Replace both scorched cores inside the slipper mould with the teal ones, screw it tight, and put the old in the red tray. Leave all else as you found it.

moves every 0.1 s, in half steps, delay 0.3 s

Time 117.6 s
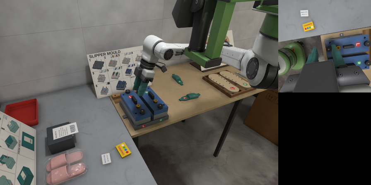C536 R498628423471595486456500590041e598587452

B517455500
B520449500
B522444500
B522442500
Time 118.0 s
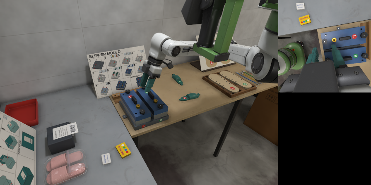C536 R509628433471595486456500590041e607587461

B522444500
B521448499
B518453499
B515461500
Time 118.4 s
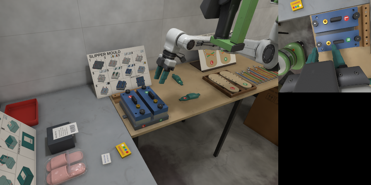C536 R529628452471594485456500590041e625587479

B511472500
B506484500
hold
hold
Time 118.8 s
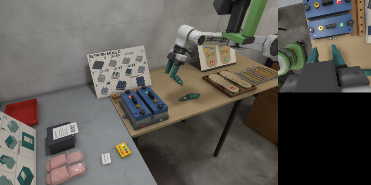C536 R543628466471594485456500590041e642587494

hold
hold
hold
R480506502502526497500 B500500500
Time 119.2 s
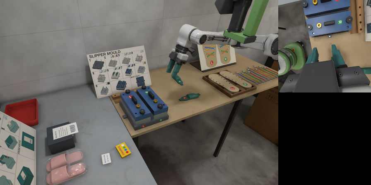C536 R545628468471594485456500590041e645587497

R459512506503554490500
R439516508502578489500
R429520509502594489500
R427522510500602488500e394508479
